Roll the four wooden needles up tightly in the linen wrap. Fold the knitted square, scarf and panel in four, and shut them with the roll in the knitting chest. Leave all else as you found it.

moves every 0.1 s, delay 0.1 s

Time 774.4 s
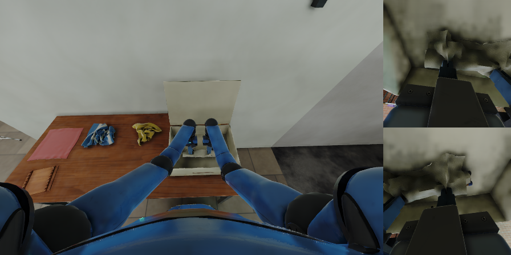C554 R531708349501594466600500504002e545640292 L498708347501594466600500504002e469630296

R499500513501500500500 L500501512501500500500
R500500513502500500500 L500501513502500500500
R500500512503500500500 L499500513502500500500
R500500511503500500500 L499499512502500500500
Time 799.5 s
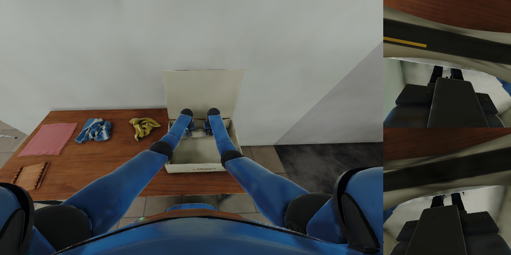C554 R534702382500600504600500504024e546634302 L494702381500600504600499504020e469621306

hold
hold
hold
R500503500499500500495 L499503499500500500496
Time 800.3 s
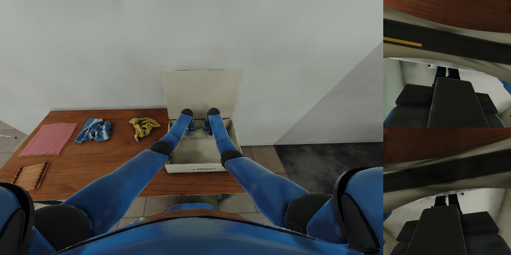C554 R533702382500600504600500504012e545633302 L494702381500600504600500504011e469621306

R497503500 L502504499
R497503499 L502504499500500500495
R497503499 L503504499
R497503500 L503504499
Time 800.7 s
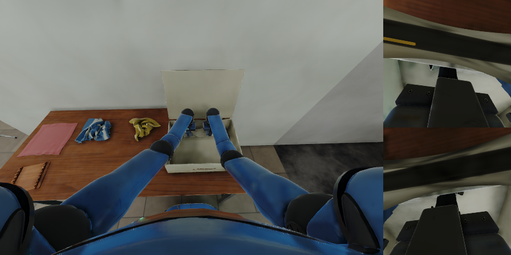C554 R532702382500600504600500504007e545634302 L495702381500600504600499504003e470621306

R496503500 L503504499
R495504500 L504504500
hold
R498503499
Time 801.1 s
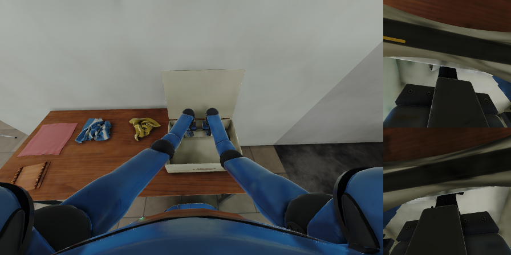C554 R531702382500600504600500504007e545633302 L496702381500600504600500504003e471620307

hold
hold
R499504500
L500503499
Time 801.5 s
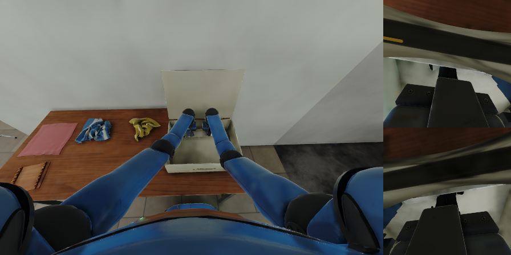C554 R531702382500600504600500504007e544633302 L496702381500600504600500504003e471620307

hold
hold
hold
hold
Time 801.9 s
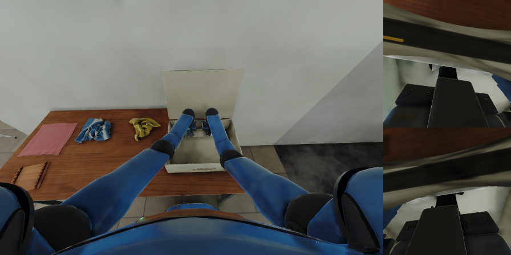C554 R531702382500600504600500504007e544633302 L496702381500600504600500504003e470620307

hold
hold
hold
hold
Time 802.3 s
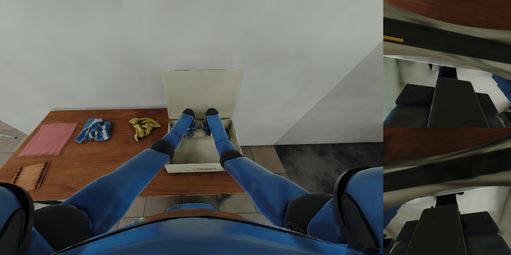C554 R531702382500600504600500504007e544633302 L496702381500600504600500504003e470620307

hold
hold
hold
hold
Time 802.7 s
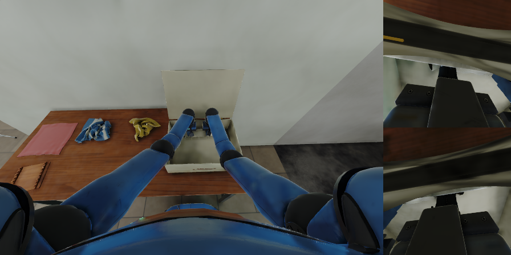C554 R531702382500600504600500504007e544633302 L496702381500600504600500504003e470620307

hold
hold
hold
hold
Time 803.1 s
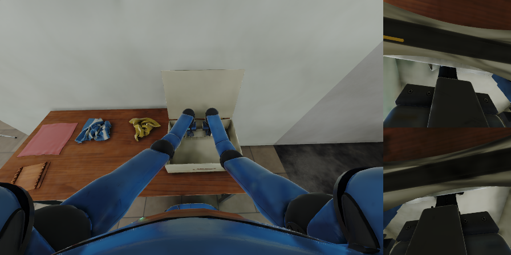C554 R531702382500600504600500504007e544633302 L496702381500600504600500504003e470620307

hold
hold
hold
hold
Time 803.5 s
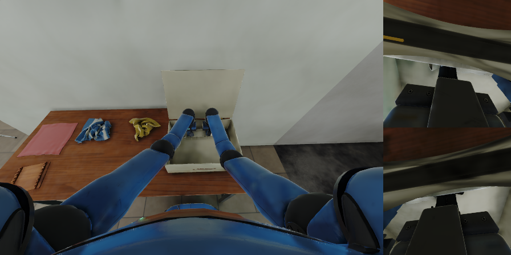C554 R531702382500600504600500504007e545633302 L496702381500600504600500504003e470620307

hold
hold
hold
hold
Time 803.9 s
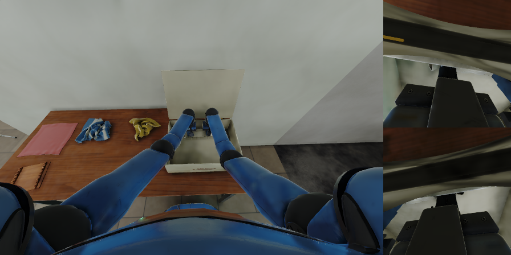C554 R531702382500600504600500504007e545633302 L496702381500600504600500504003e470620307

hold
hold
hold
hold
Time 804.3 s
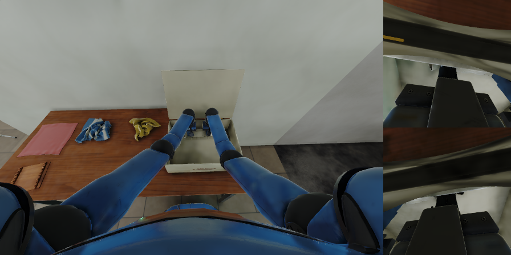C554 R531702382500600504600500504007e545633302 L496702381500600504600500504003e470620307

hold
hold
hold
hold
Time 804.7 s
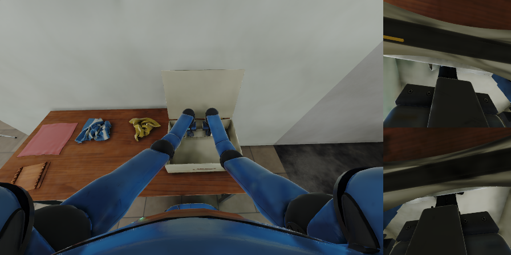C554 R531702382500600504600500504007e545633302 L496702381500600504600500504003e470620307

hold
hold
hold
hold
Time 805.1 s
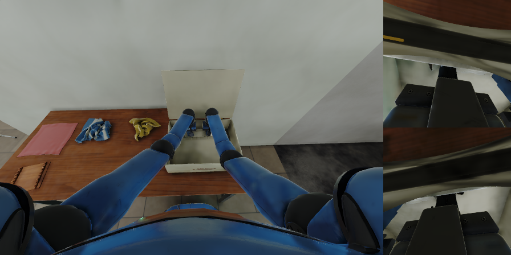C554 R531702382500600504600500504007e545633302 L496702381500600504600500504003e470620307

hold
hold
hold
hold
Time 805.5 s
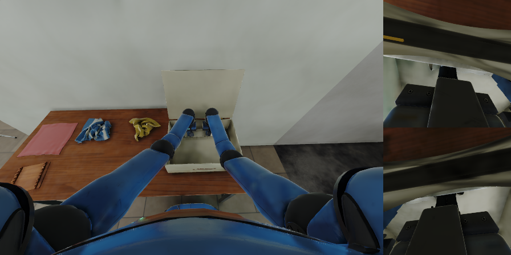C554 R531702382500600504600500504007e545633302 L496702381500600504600500504003e470620307

hold
hold
hold
hold
